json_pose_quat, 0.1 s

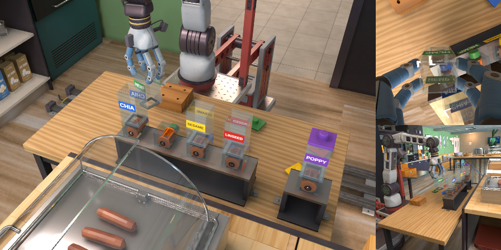R 794 96 254, 5 6 -100, 26 96 8, 51, tips 19 -34 146, 18 33 146, -18 34 146, -18 -33 146. Base. Camera 1538 699 865, -65 -40 -65, -52 86 -1
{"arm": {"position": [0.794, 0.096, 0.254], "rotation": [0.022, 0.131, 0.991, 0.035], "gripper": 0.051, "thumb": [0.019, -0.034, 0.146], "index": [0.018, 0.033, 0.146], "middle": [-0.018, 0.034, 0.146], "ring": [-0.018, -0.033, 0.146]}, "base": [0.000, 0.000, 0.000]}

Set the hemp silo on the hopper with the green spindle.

{"arm": {"position": [0.789, 0.147, 0.275], "rotation": [0.028, 0.048, 0.998, 0.041], "gripper": 0.036, "thumb": [0.019, -0.001, 0.134], "index": [0.018, -0.012, 0.126], "middle": [-0.018, -0.013, 0.125], "ring": [-0.018, 0.012, 0.125]}}
